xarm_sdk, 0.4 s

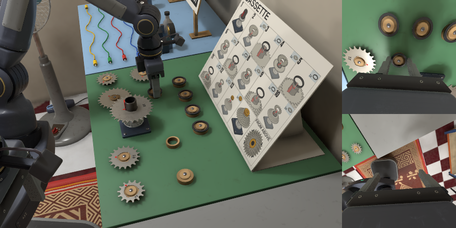R 373 -297 246, 0 0 -100, 0 -100 0, 110. L 450 330 24, -1 0 -100, 34 -94 0, 45. Base. Camera 634 -540 665, -12 76 -64, 99 10 -7
right.set_servo_cartesian([372.6, -296.8, 245.8, -180.0, 0.1, 0.0])
right.set_gripper_position(850)
left.set_servo_cartesian([450.3, 329.5, 24.3, -179.9, 0.3, 20.2])
left.set_gripper_position(347)
base.move(0.0, 0.0, 0.0)

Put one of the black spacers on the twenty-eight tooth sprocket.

right.set_servo_cartesian([372.9, -296.8, 245.8, -180.0, 0.1, 0.0])
left.set_servo_cartesian([450.4, 328.4, 34.8, -179.9, 0.3, 20.2])
left.set_gripper_position(268)
base.move(-0.1, -0.1, 0.0)
